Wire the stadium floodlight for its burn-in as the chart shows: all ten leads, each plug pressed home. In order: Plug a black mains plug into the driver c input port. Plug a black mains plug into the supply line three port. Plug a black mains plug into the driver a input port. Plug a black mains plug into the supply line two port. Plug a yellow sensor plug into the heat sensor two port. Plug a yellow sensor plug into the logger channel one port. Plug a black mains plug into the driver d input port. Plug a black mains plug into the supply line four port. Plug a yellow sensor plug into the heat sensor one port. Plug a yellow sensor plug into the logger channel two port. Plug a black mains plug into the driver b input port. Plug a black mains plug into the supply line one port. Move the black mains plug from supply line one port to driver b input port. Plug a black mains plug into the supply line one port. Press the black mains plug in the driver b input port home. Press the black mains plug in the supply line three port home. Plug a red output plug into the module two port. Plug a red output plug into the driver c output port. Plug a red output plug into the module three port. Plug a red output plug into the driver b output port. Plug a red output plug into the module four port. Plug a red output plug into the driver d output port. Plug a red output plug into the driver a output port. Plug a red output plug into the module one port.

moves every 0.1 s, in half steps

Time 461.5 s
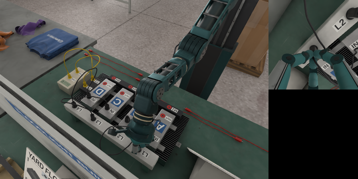C547 R506653320500600499537501593004t500491653i507504653m488507653e555593386

hold
R500534500504500498500
hold
hold
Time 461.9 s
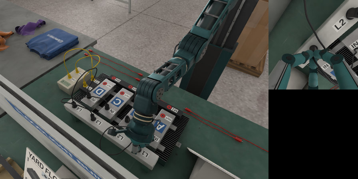C547 R506653320500600499537501593004t500491653i507504653m488507653e555592386

R500516500
R500502500
R500496500
R500496500
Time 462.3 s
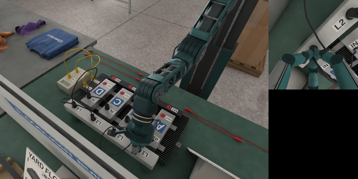C547 R506653320501600501537499593004t500491653i507504653m488507654e555593387

hold
R500494500
Rt500526483i469482474m532481474
Rt500523486i473484478m529483478
